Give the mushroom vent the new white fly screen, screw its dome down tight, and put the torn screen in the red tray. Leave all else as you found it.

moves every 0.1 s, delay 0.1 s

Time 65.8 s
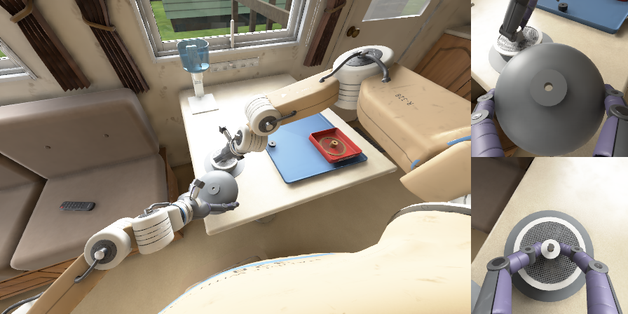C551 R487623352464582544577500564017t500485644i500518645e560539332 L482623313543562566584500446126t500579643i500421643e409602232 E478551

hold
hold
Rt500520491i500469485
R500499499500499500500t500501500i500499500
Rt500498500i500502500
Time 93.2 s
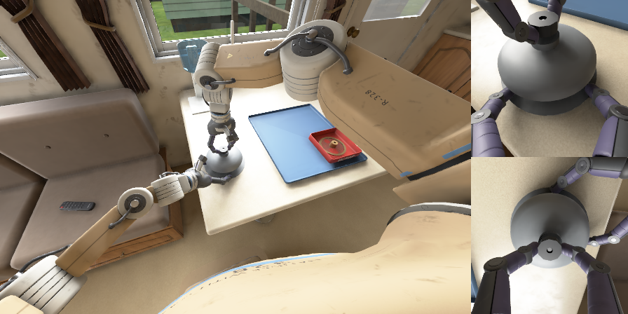C551 R487615353500600500407500463025t500479645i500521646e530529324 L479631340543560568584502445102t500560646i500441646e413594249 E478551

R501498498500557500500e498498498
R501498498499558500500
R501498499499557500500t500535481i500451467e496502499
R501498498500557500500e499497499
R500498498501557500500
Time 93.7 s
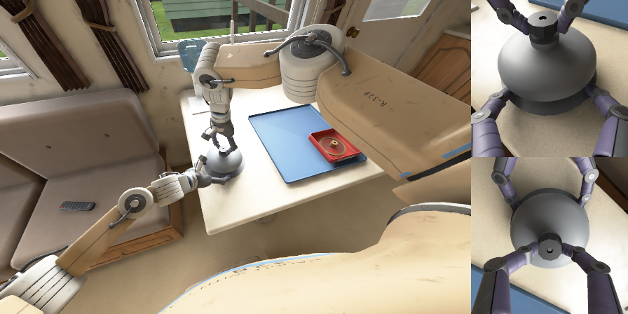C551 R487615353500600500427500568025t500480645i500521646e529530324 L479632340543560568584502445102t500560646i500441646e413594248 E478551

R500498499500549500500
R501498499500537500500
R501498499500520500500t500532483i500454471
R501498499500507500500t500527488i500460479
Rt500521491i500468485
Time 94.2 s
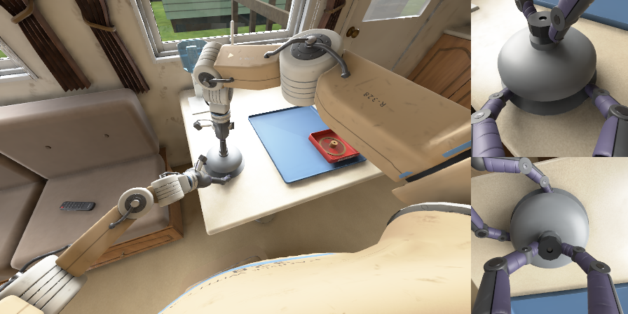C551 R487615353500600500491500600025t500479645i500521646e529531324 L479632341543560568584502445102t500560646i500441646e413594249 E478551

Rt500516494i500475490
Rt500512496i500481493
R500498499500497500500t500505499i500493498
R500498499500492500500t500499500i500501500
R501499499500481500500t500498500i500503500
R501499498500469500500t500496499i500504500
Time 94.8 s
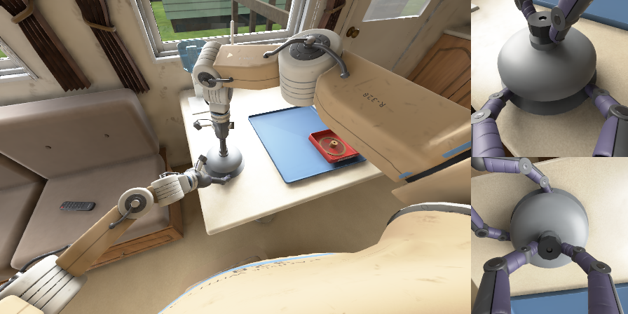C551 R487615353500600500488500599028t500477646i500522646e529531324 L479632341543560568584502445102t500560646i500441646e413594249 E478551

R501499499500455500500
R500499499500444500500i500503500e498489497
R500498499500439500500t500498500i500502500
R501498498500437500500t500499501i500502500
R501499499500437500500t500499501
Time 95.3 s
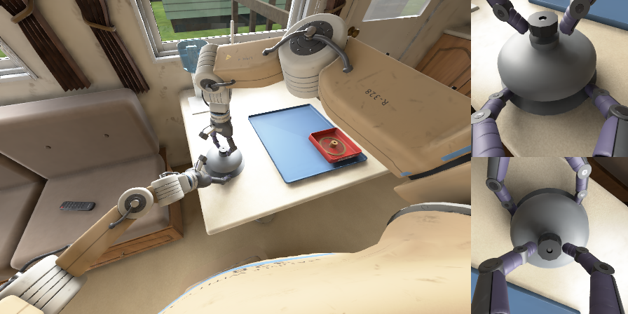C551 R487615353500600500420500560037t500473645i500527646e529526323 L479631341543560568584502445102t500560646i500441646e413594249 E478551

R501499499500438500500t500499501e499496499
R501499499500437500500
R501498499500438500500e499503500
R500498499500438500500
R500499499500438500500e498501499
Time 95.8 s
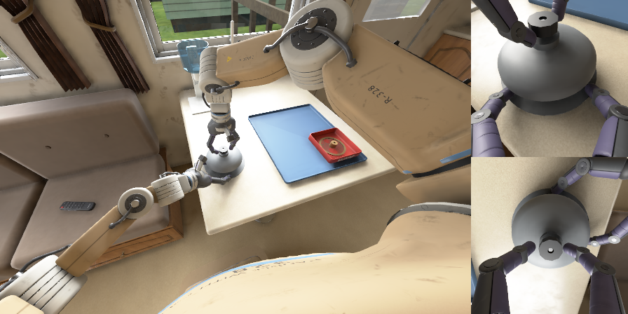C551 R487615353500600500411500454040t500472646i500528646e529524323 L479632341543560568584502445102t500560646i500441646e413594249 E478551

R501499499500438500500e498503499
R501499499500438500500
R500499499500437500500e499500500
R500498499501438500500e499502500
R500499499500437500500e499504501
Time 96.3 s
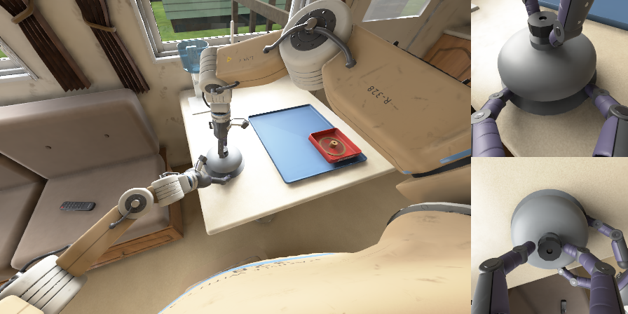C551 R487615353500600500501500400040t500471646i500528646e529523322 L479632341543560568584502445102t500560646i500441646e413594249 E478551

R501498499500437500500e499502500
R501499499500438500500
R500498499501438500500e499498499
R500498499500438500500e499503501
R501499499500438500500
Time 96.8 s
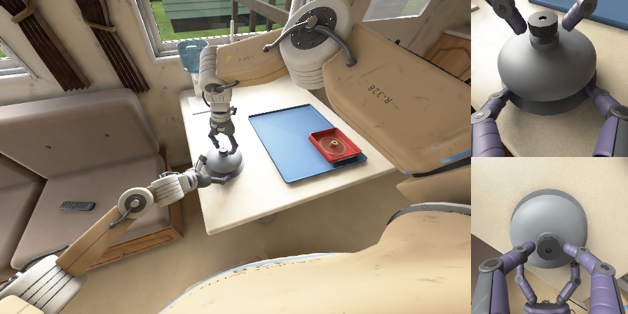C551 R487614353500600500590500457040t500471646i500528646e529523322 L479632341543560568584502445102t500560646i500441646e413594249 E478551

R501499500500438500500e499501500
R500499499500439500500e499504501
R500499498500449500500
R500498499500461500500
R501498499500477500500
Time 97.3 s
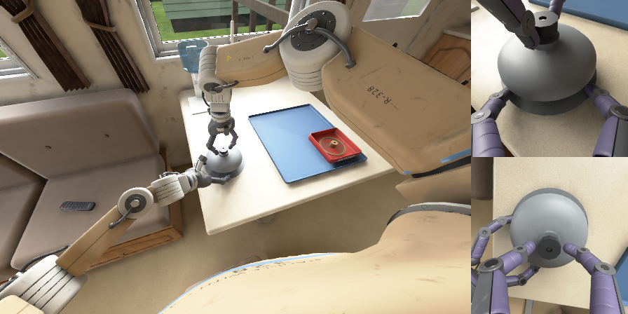C551 R487614353500600500583500556040t500471646i500528646e529524323 L479632341543560568584502445102t500560646i500441646e413594249 E478551

hold
hold
hold
R500500499500501500500t500506500i500495500
R500501499500503500500
R500501499500505500500t500506500
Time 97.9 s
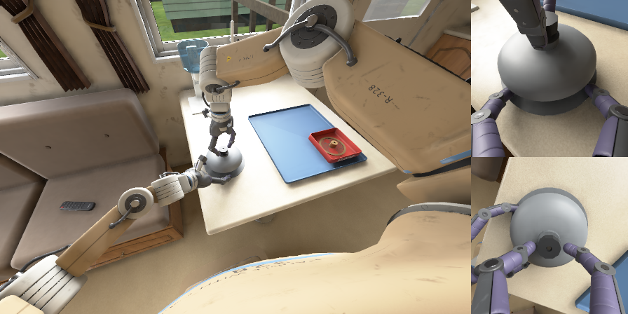C551 R487614353500600500570500571038t500473646i500527646e529522322 L479632341543560568584502445102t500560646i500441646e413594249 E478551

R501500499500509500500t500501500i500495500
R501499500501519500500t500507498i500490498
R501499500501530500500t500521491i500471487
R500499500500544500500t500535482i500456473
R500499500500555500500t500540476i500450464
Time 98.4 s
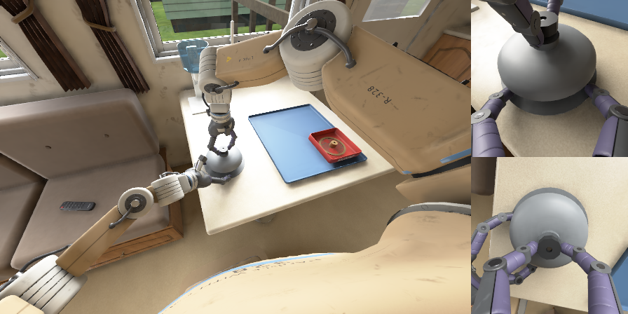C551 R487615353500600500587500550028t500477646i500522646e529524323 L479632341543560568584502445102t500560646i500441646e413594249 E478551

R501498501500562500500t500539477
R502498501501563500500i500450465
R502498501501564500500i500450464e500507502
R503498501500563500500t500538477i500449464e500501500
R503498501500563500500e499499499
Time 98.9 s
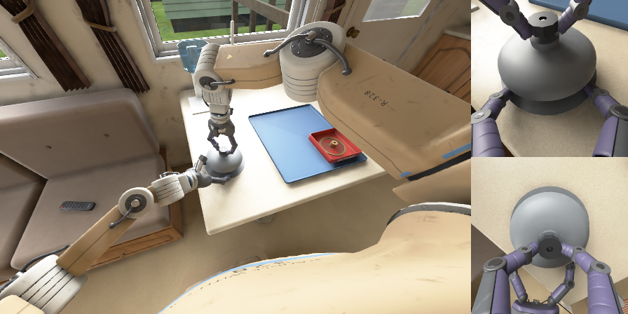C551 R486615353500600500592500461025t500479645i500521645e530529324 L479632341543560568584502445102t500560646i500441646e413594249 E478551

R504498501500564499500e498500500
R504498500500564499500e498501499
R504498500500563500500e501501501
R504498499500564500500t500538478i500450465e500501501
R504498498500563500500e500500501
